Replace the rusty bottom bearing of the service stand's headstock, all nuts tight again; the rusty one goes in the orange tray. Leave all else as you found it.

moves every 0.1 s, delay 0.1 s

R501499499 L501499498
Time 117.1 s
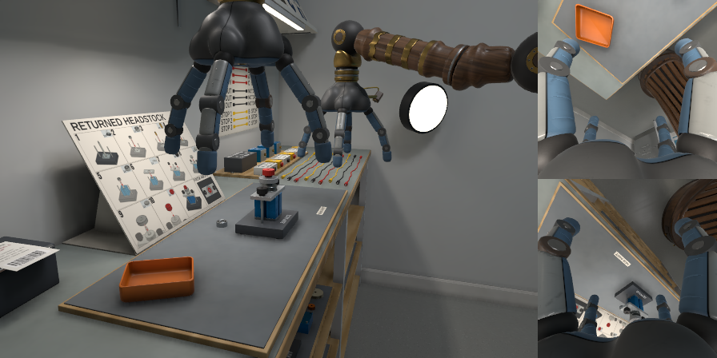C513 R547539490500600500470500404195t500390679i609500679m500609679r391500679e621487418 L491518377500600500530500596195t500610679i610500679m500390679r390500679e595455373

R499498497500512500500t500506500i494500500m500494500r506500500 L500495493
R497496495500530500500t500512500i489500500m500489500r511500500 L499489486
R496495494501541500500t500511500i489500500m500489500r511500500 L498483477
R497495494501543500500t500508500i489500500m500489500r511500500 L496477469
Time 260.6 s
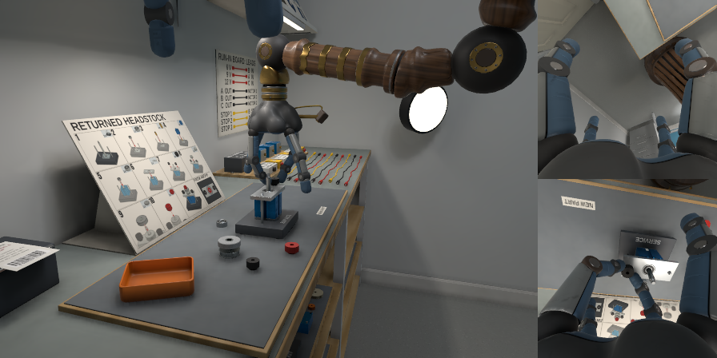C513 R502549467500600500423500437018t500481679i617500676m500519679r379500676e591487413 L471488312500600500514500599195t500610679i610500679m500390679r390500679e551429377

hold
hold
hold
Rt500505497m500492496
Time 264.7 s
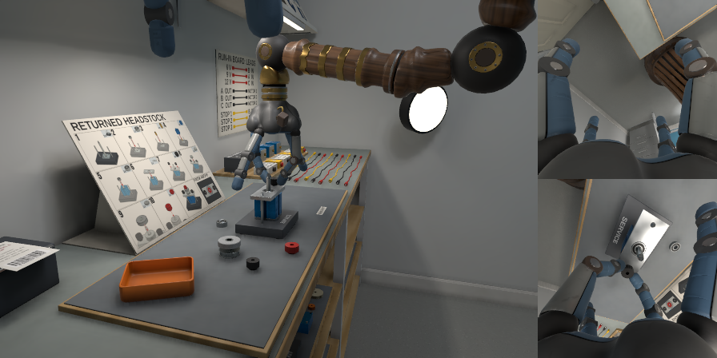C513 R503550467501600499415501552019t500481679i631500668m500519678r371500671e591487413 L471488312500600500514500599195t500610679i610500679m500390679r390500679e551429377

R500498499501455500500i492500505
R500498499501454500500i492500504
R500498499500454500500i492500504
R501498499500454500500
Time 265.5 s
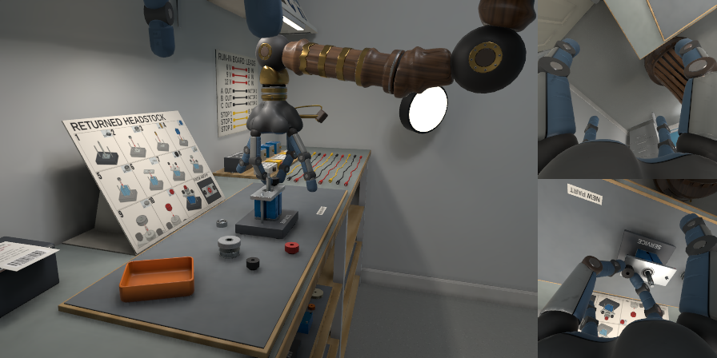C513 R502550467501600500431500428019t500481679i616500677m500519678r373500673e591487413 L471488312500600500514500599195t500610679i610500679m500390679r390500679e551429377

hold
Rt500507496m500489494r498500499
R501499499501501501500t500502499m500496498r499500500
R500499499500504501500t500499500m500501500
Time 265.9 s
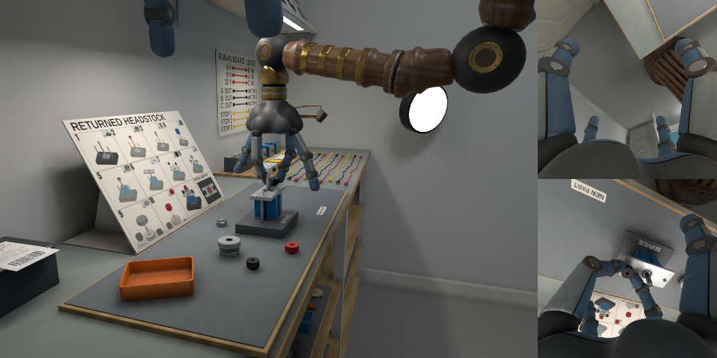C513 R502550467501600500433500426019t500481679i616500677m500520678r372500672e591487413 L471488312500600500514500599195t500610679i610500679m500390679r390500679e551429377

R501498499500510500500t500499500m500501500r501500501
R501499499500525500500t500499500m500502500
R501499499500539500500t500498500m500502500
R501499499500545500500
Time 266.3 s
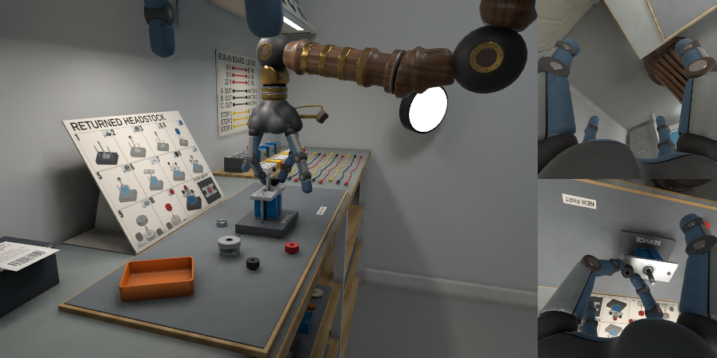C513 R502549467500600500415500448023t500479679i616500677m500522678r374500673e591487413 L471488312500600500514500599195t500610679i610500679m500390679r390500679e551429377

R501499499500546500500t500498500i512500494r492500494
R501499499500546500500i517500491m500501500r486500490
R501499499500546500500t500499500i519500488r485500489
R501499499500546500500i516500489r489500491
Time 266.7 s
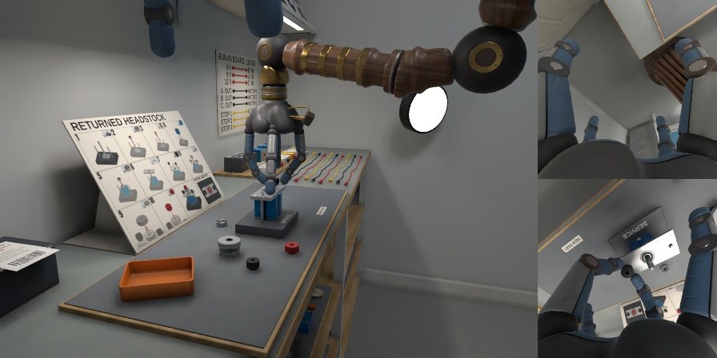C513 R502549467501600500401501516027t500477679i629500670m500523679r363500666e591487413 L471488312500600500514500599195t500610679i610500679m500390679r390500679e551429377

R501499499500546500500i513500490r494500495
R501499499500546500500r495500496
R501499499500546501500
R501499499500546501500i502500498
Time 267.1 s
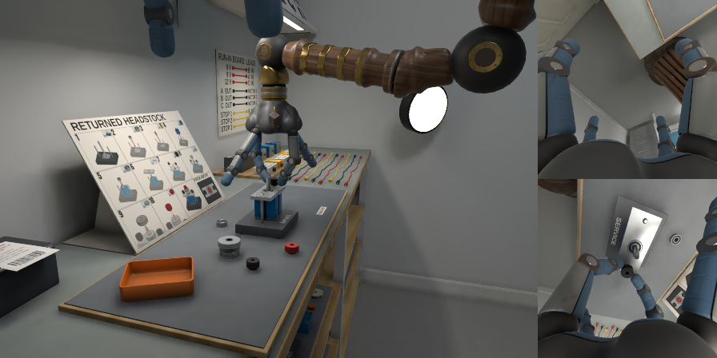C513 R502549467500600500436501577027t500476679i644500659m500523679r356500659e591487413 L471488312500600500514500599195t500610679i610500679m500390679r390500679e551429377

R501499498500546500500
R501498498500535500500
R501498499500516500500
hold
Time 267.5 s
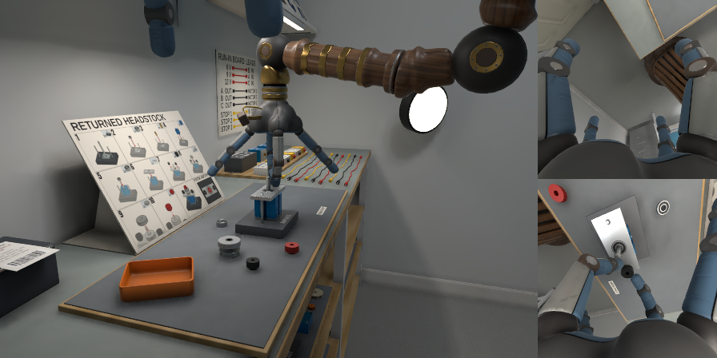C513 R502549467500600500487500599027t500476679i646500658m500523679r354500658e591487412 L471488312500600500514500599195t500610679i610500679m500390679r390500679e551429377

hold
hold
Rt500505500m500496500
hold
R501499499500499500500t500505500m500495500
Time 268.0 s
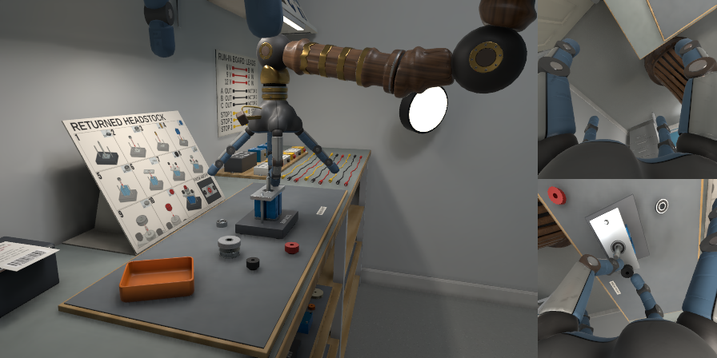C513 R502549467500600499490501600023t500479679i646500658m500522679r354500658e591487412 L471488312500600500514500599195t500610679i610500679m500390679r390500679e551429377

R501499499500498500500t500500499m500498500
R501499499500495500500t500505497i499500501m500495497r501500501
R501500499500490500500t500509495i493500506m500489494r505500505
R501499499500475500500t500512494m500486491r507500506
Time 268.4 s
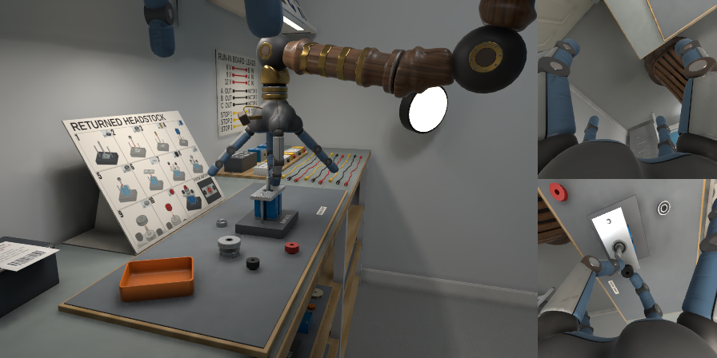C513 R503549467500600499484501599020t500480679i645500658m500520679r355500658e591487412 L471488312500600500514500599195t500610679i610500679m500390679r390500679e551429377

R501499499500461501500i492500506m501486492r509500507
R501499499500455501500t500510495i492500506r509500507
R501498499501454500500i492500506m502487493r506500504
R501498499501454500500i492500505r503500502
